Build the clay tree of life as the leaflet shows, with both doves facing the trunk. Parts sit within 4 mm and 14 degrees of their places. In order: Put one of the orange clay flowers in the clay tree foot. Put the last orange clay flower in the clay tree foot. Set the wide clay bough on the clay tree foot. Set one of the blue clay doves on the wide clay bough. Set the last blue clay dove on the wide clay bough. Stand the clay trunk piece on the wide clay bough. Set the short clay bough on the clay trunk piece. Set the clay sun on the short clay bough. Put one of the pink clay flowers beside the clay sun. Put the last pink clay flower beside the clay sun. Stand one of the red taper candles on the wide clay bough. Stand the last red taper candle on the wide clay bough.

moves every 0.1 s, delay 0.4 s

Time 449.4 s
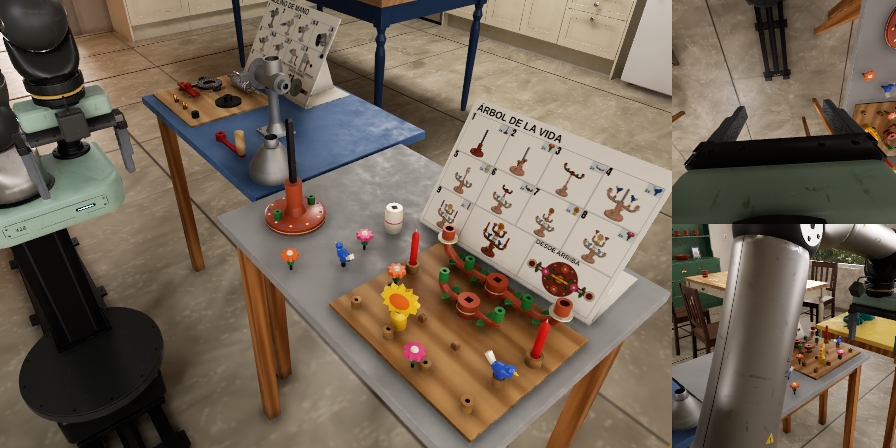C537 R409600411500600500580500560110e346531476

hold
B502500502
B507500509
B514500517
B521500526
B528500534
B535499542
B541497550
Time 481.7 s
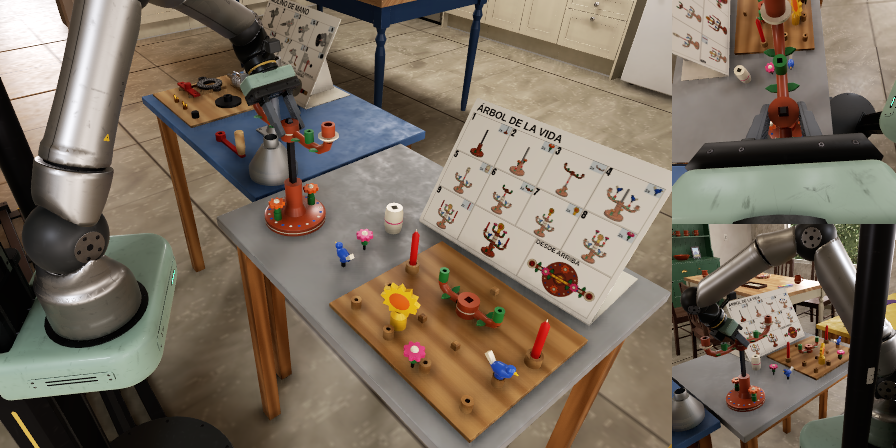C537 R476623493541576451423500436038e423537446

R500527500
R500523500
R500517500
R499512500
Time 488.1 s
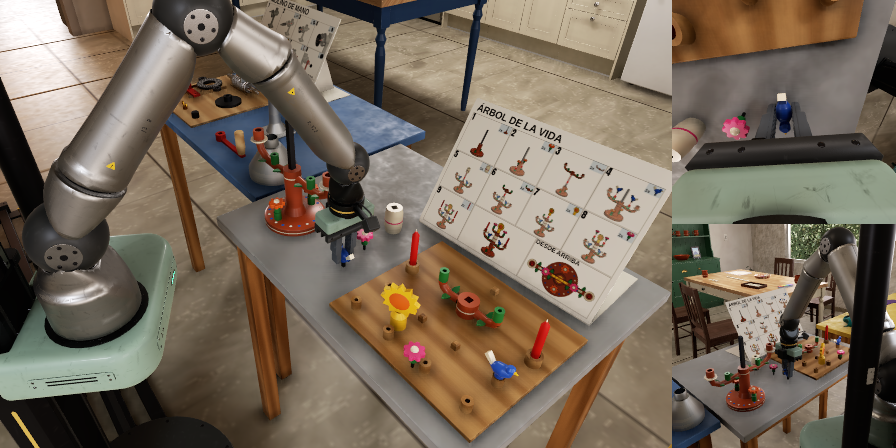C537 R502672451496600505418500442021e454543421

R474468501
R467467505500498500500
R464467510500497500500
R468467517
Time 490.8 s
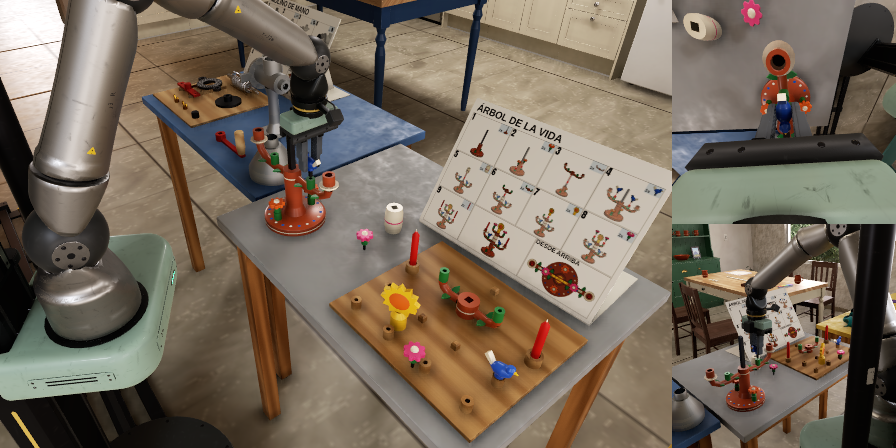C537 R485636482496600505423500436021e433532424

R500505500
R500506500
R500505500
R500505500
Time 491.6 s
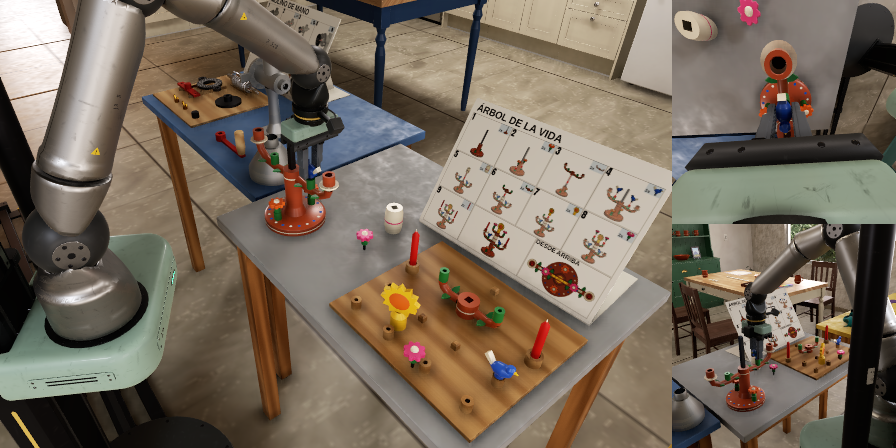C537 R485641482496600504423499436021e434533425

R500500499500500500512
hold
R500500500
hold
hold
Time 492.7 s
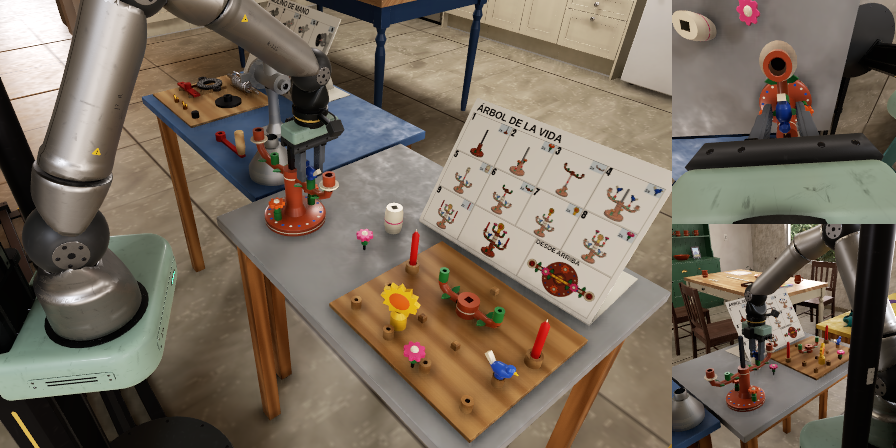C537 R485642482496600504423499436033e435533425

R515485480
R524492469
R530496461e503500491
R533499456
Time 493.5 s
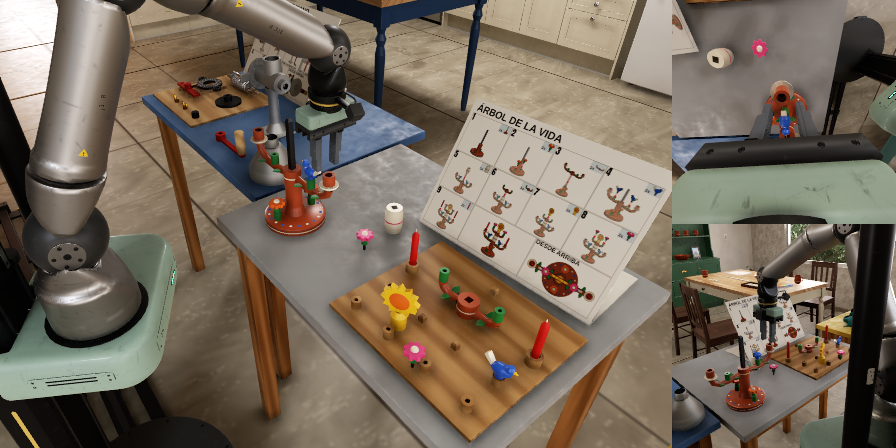C537 R496628468496600504423499436033e432530418

R533506457499500499503
R533508456
R533508457499501499500
R533509457
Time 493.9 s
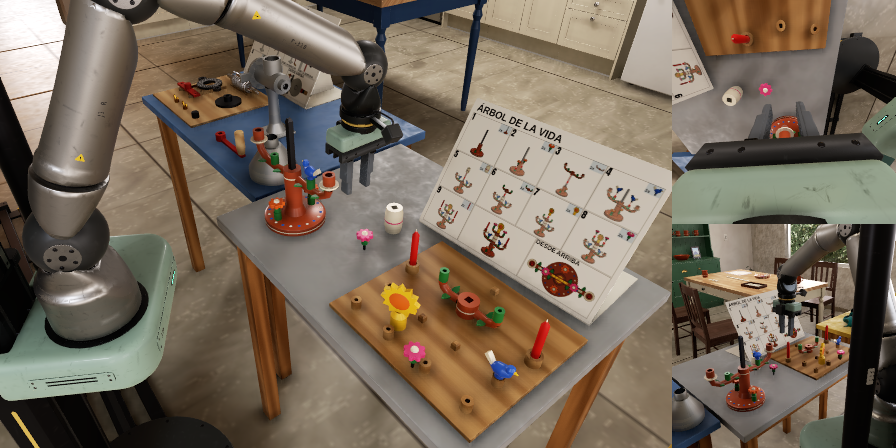C537 R512630446497600503422499437036e439533413

R533510457499501499505
R532511456
R532511457499501499500
R532512457
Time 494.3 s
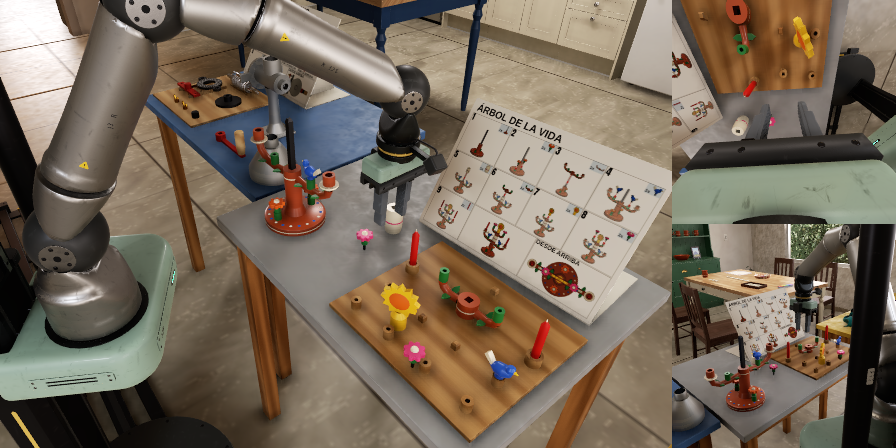C537 R525633429497600502422499438039e446536409

R532513458499500499500
R532515458
R532517458499501498500e526527486
R531519459e525529486
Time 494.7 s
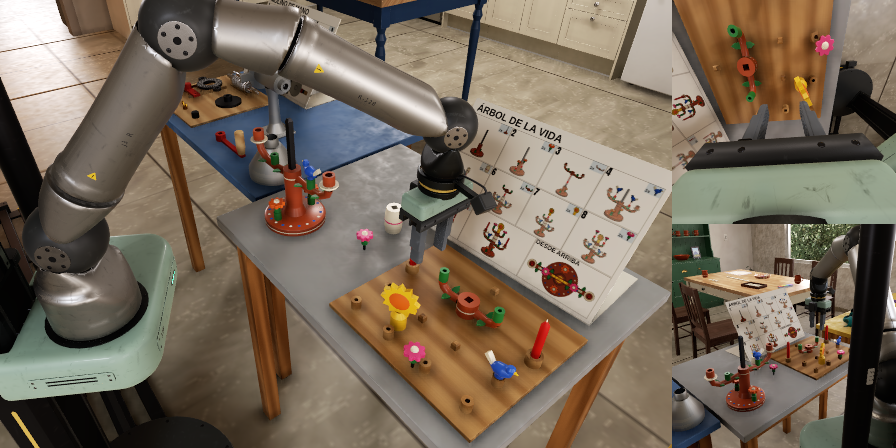C537 R541638408498600501421499439044e460546401

R528520462
R523524469
R517525478
R510521489
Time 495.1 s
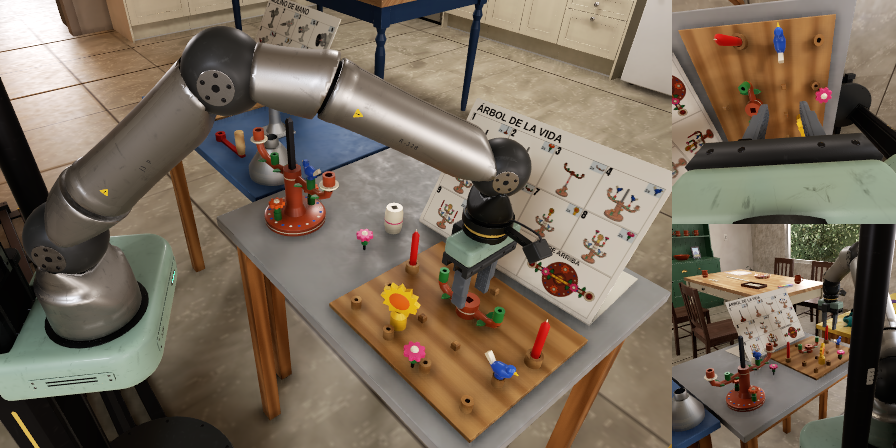C537 R555645389499600500420500439044e472558394

R503516496
R500508500
hold
hold
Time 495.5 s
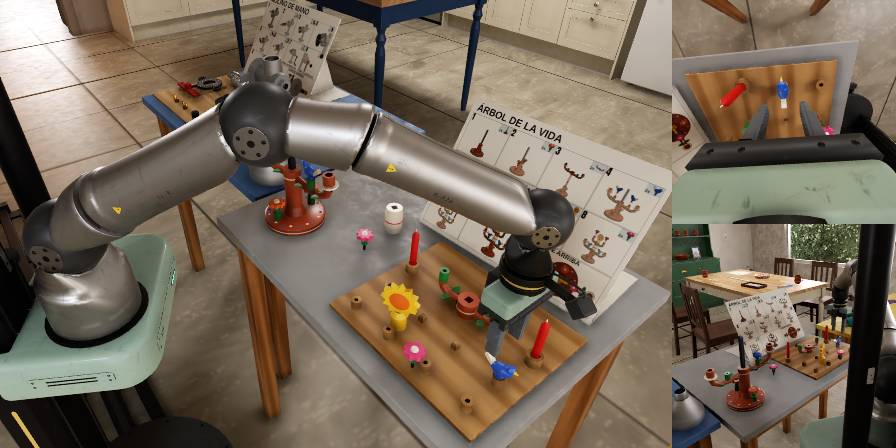C537 R564655377500600500420500439044e479570389

hold
R500501500
hold
R500500500
hold
R500500500
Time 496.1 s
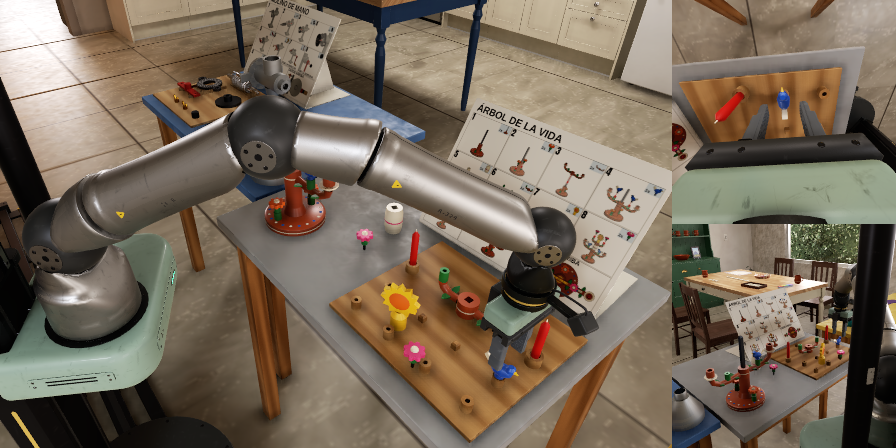C537 R564658377500600500420500439044e480570389

R500503500
R500508500
R500514501
R500518501500500500489
R500519500
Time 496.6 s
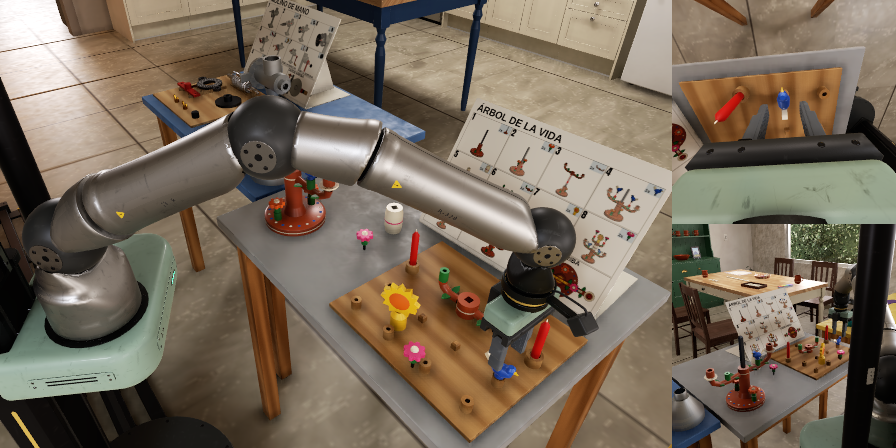C537 R564658377500600500420500439044e479570389

R500517500
R500512500
R500507500
R500503500
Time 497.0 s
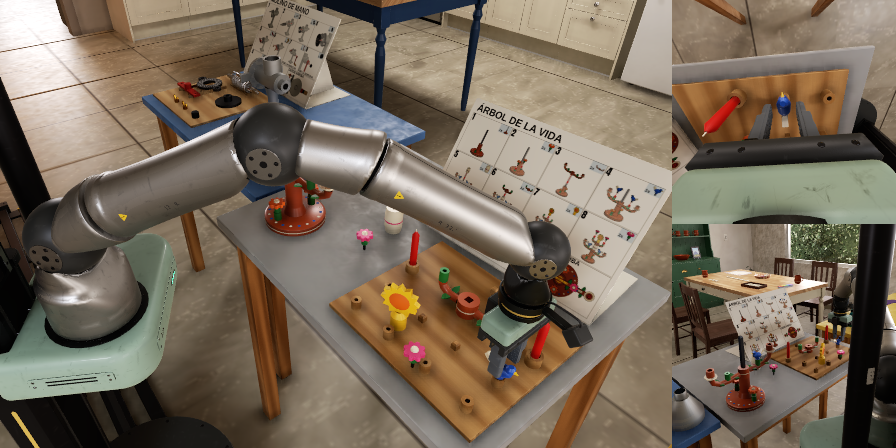C537 R564665377500600500420500439033e481573389

hold
R500500500500500500483
hold
hold
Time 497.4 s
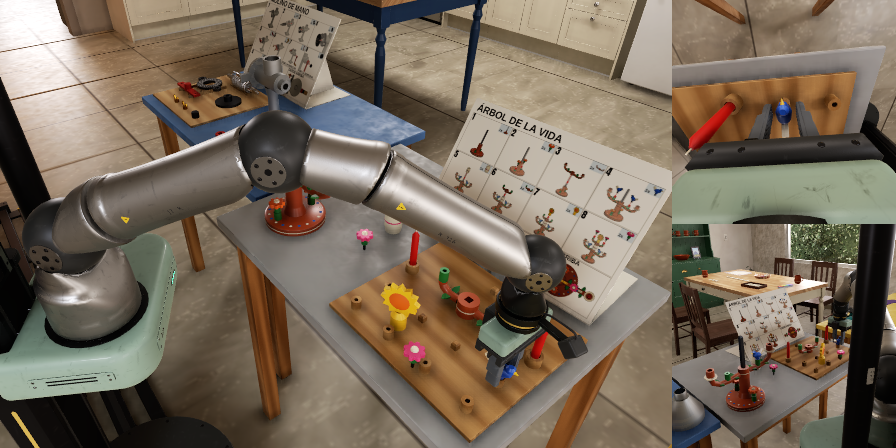C537 R564669377500600500420500439033e482575388

hold
hold
hold
R500493500
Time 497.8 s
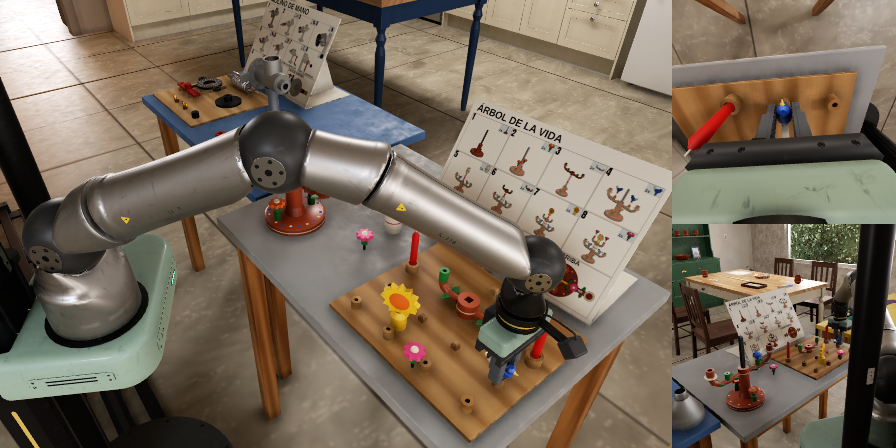C537 R564670377500600500420500439021e482575388

R500486500
R497478501
R492473503
R479471507
R467474512
R459477517
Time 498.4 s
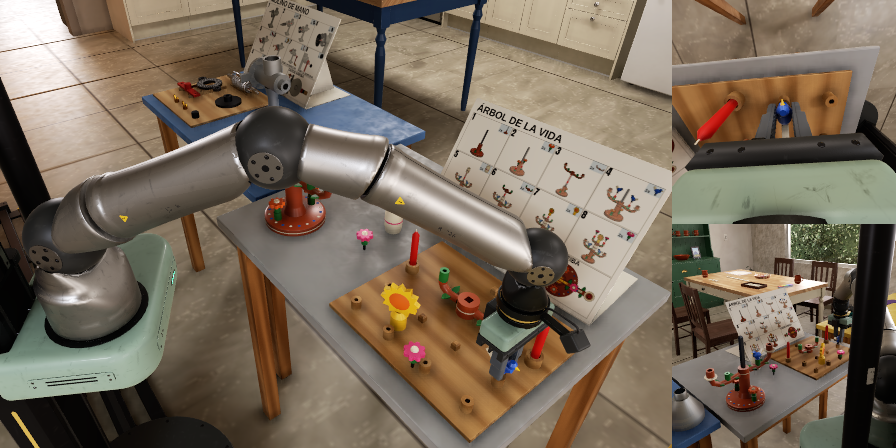C537 R564665377500600500420500439021e481574388

R455479520
R454482522e465463514
R454484523500499501500e465467515
R455485524
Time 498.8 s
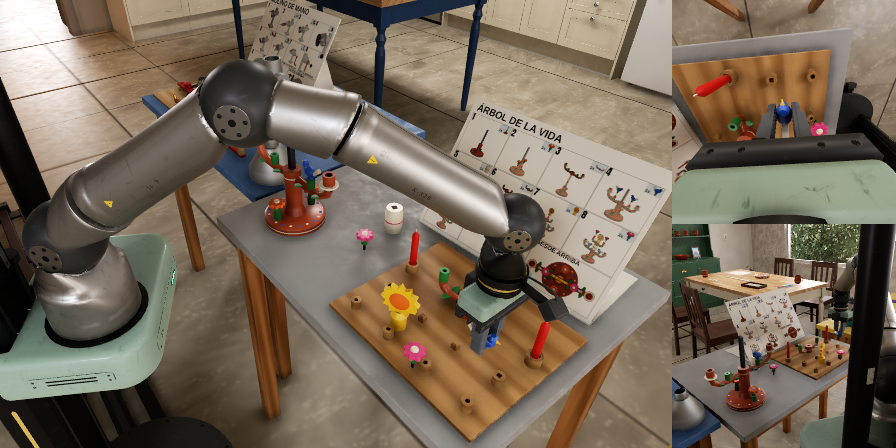C537 R553654381501600500420500439021e473560390

R456486525
R456487527
R456487528500499501500
R458488530
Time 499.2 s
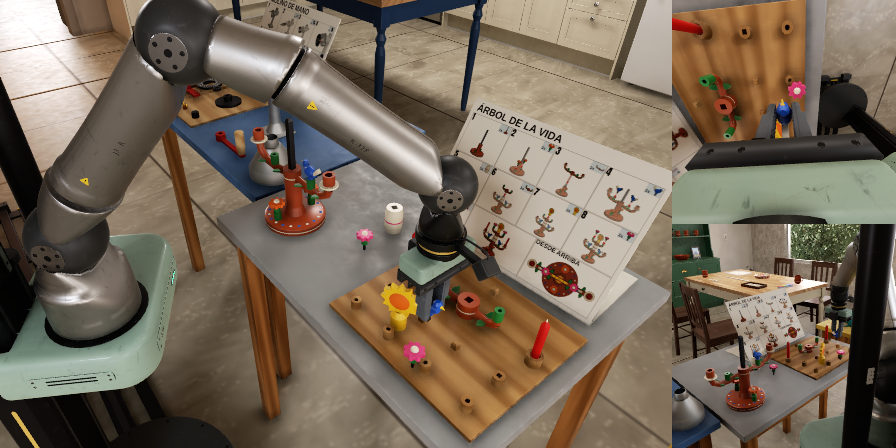C537 R531645392501600500421500439021e453540397

R459489532
R460489534
R461489535
R462490536500499500500
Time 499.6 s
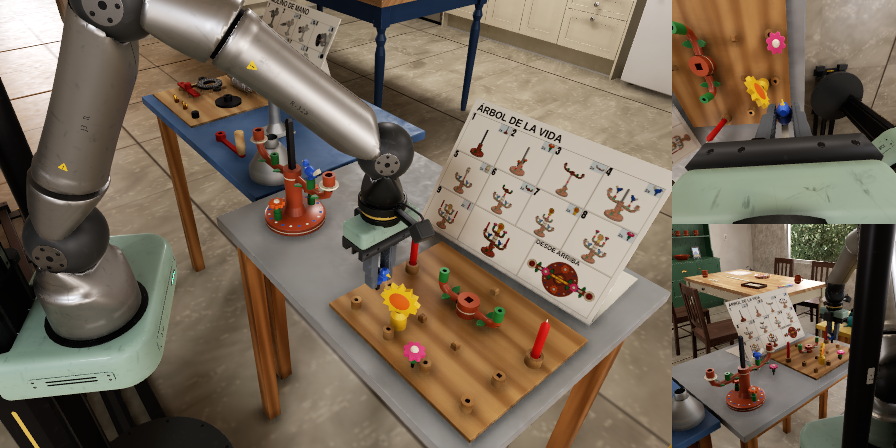C537 R514640402501600500421500438021e440532401

R464490537
R466490540
R467491541
R468492542501499501500
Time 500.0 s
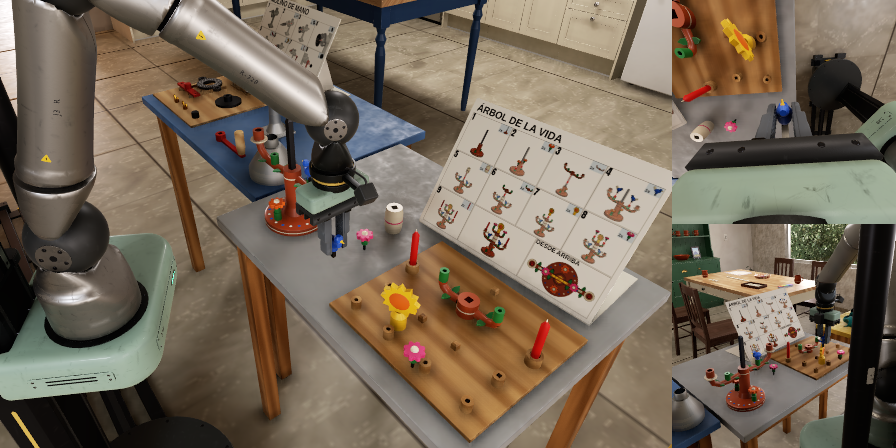C537 R496635418500600499422500438021e424526404

R471493544
R474493546
R475493547
R478494548500499500500
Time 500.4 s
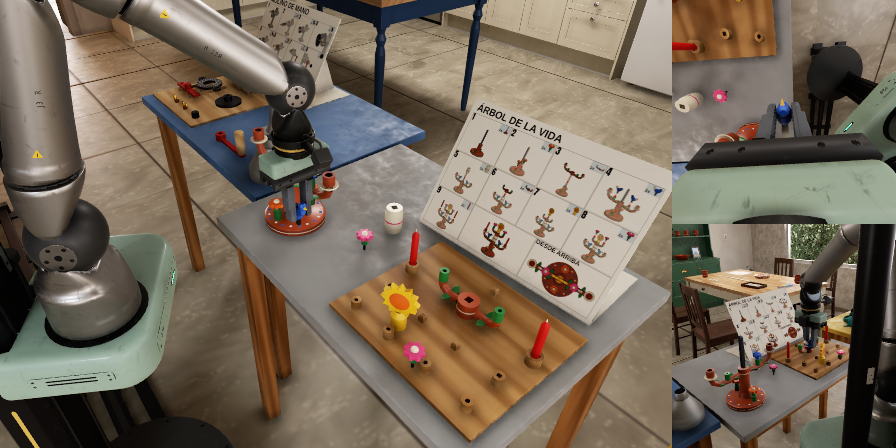C537 R481631435501600499422500437021e411524406

R481496549
R485496551
R488497552
R491499553
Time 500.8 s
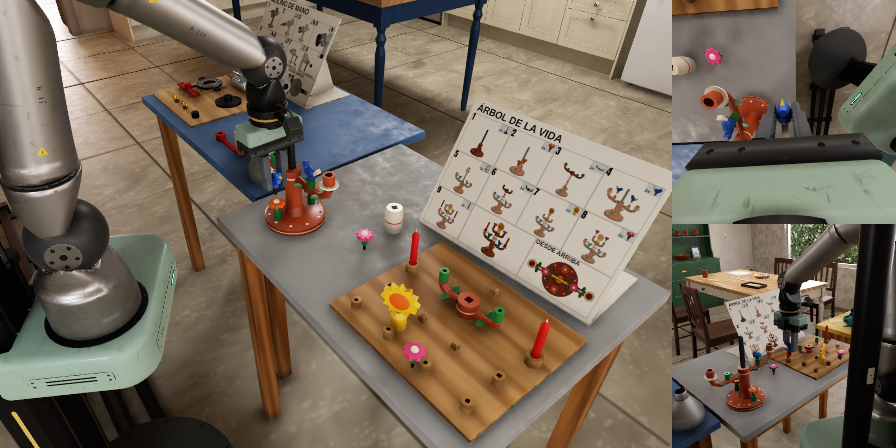C537 R469628455500600500423500437021e407523408

R494501552
R499503551500499500500
R502506550
R504510542
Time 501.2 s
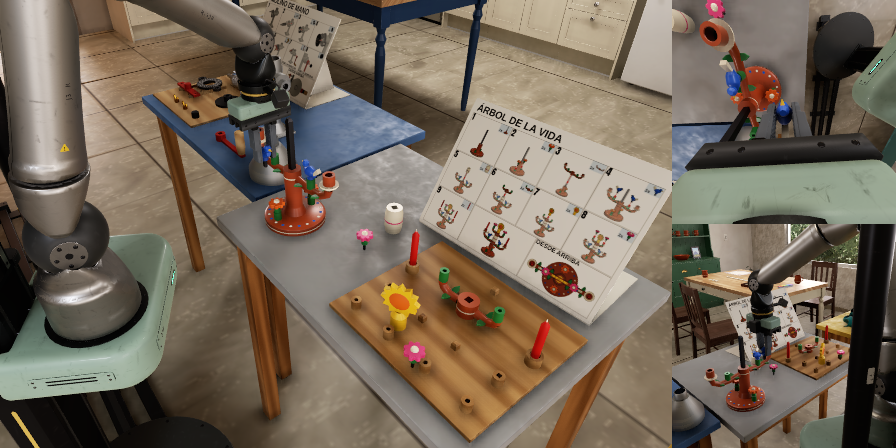C537 R463627481500600499423500436021e416525416

R505513531501500500500
R505515517
R503515506
R500509501
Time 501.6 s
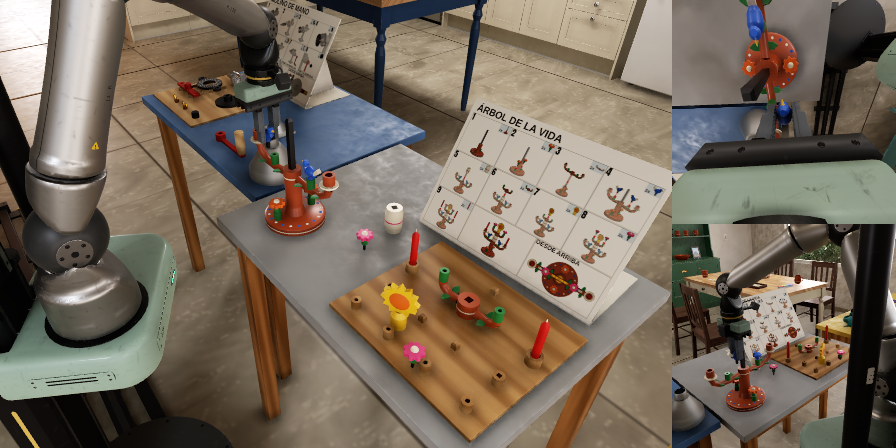C537 R463629500500600499424499435021e426530426

R499503500
R500501500
hold
hold
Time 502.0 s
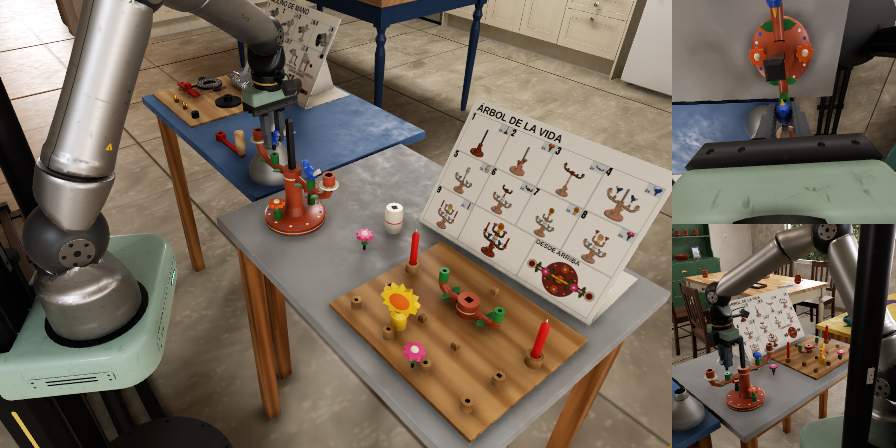C537 R464635507500600499424500436021e432534433

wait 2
R500501500
R500503500
R500504500
R500504500499500500500
R500505500
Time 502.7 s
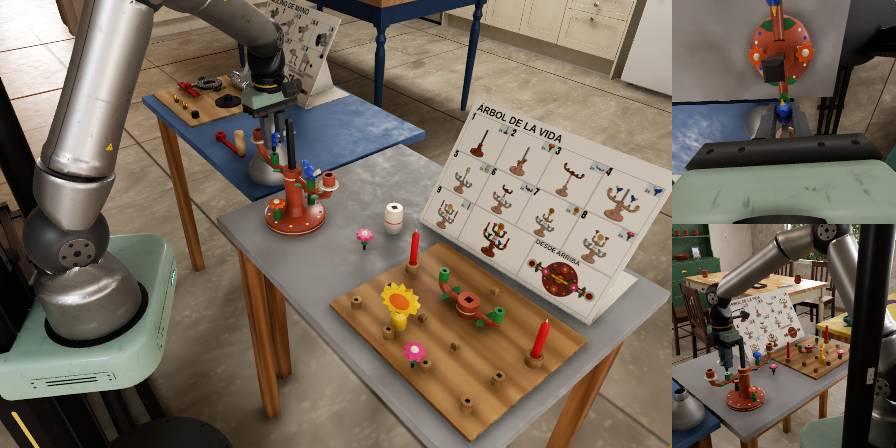C537 R464636507500600499424500436021e432535434

R500505500
R500505499
R500505500
R500505500
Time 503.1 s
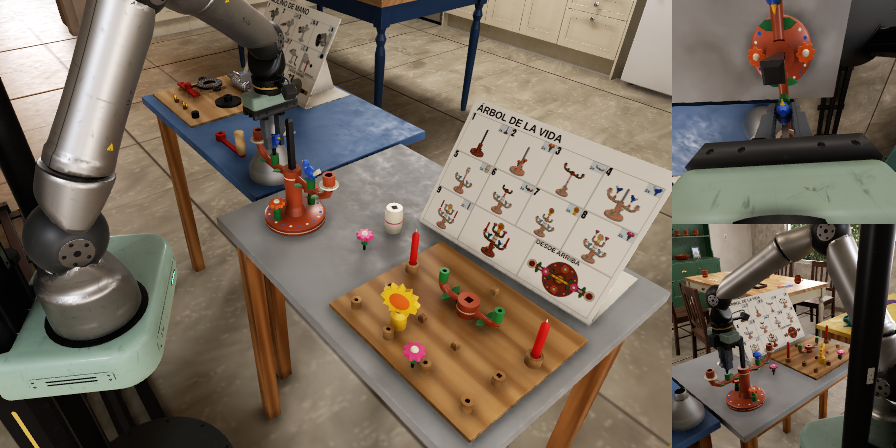C537 R464637507500600499424499436021e433535435

R500505500
R500505500
R500504500
R500503500
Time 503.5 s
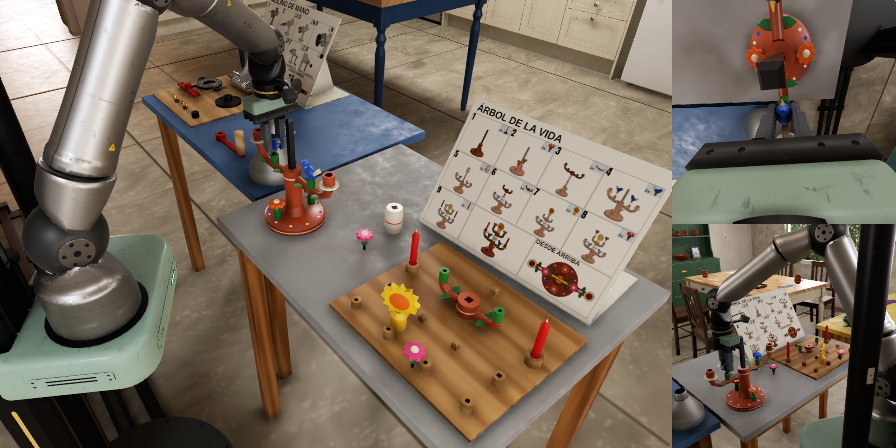C537 R464639507500600499424499436021e434536435

hold
hold
hold
R500500500500500500512
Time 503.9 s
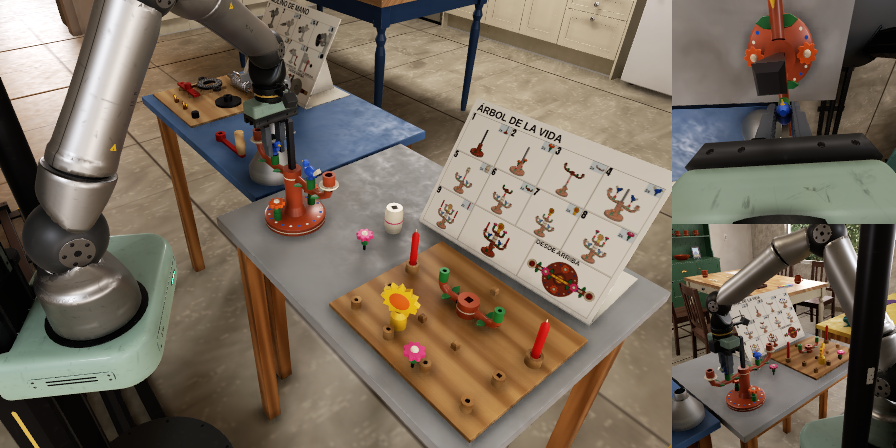C537 R464642507500600499424499435021e434536436

hold
hold
hold
hold
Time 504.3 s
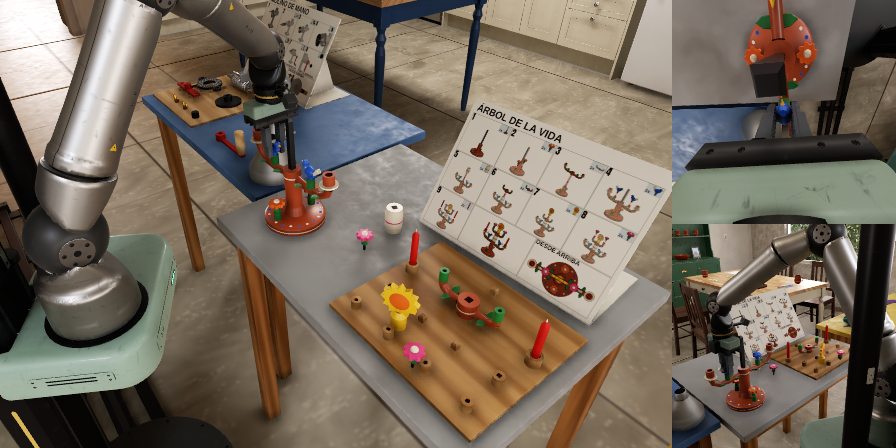C537 R464642507500600499424499436033e434536436

hold
R500494500
R500487500
R500478500
R502474500
R509477500500501499500
R519484501499502499500
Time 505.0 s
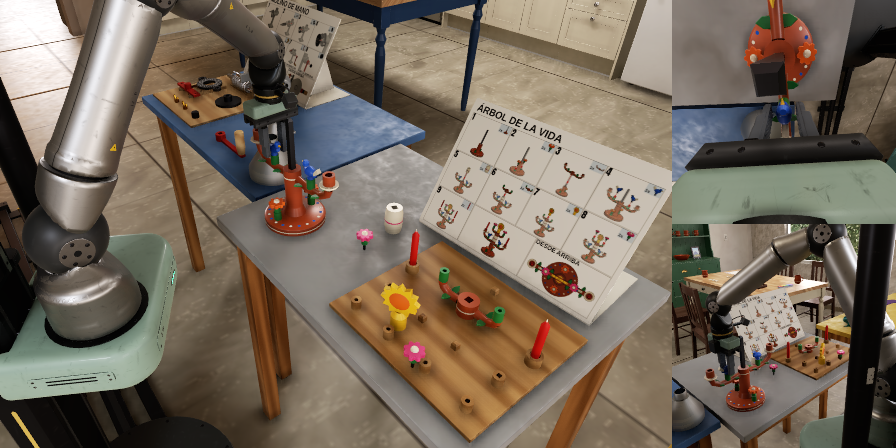C537 R464641507500600499424499436033e434536436

R533492504497503498500
R544499507495504496500
R549504509493506495500
R551506510493507495509
